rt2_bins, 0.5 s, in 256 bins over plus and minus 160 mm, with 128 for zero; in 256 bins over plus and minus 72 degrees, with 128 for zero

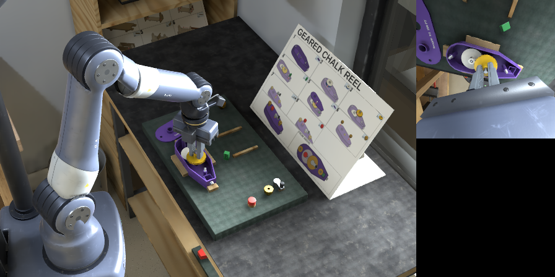R 403 192 83, 0 1 -100, 75 -66 0, 13. Base. Camera 206 -934 1273, 14 69 -71, 98 -20 0

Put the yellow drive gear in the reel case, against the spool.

0 129 128 120 128 128 128 238 128 128 128
